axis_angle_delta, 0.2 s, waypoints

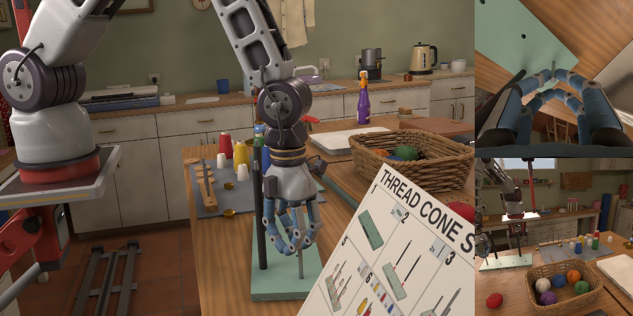R 651 -256 96, 0 0 -100, 53 -85 0, 3, tips 18 -10 147, 18 9 147, -18 6 146, -18 -5 146. Base. Camera 487 -947 458, 11 96 -27, 99 -14 -8

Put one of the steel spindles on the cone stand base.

position: 0.0 0.0 0.1; gripper: 0.7; thumb: 0.0 -0.3 0.0; index: 0.0 0.1 0.0; middle: 0.0 0.1 0.0; ring: 0.0 -0.1 0.0
base: 0.0 0.0 0.0
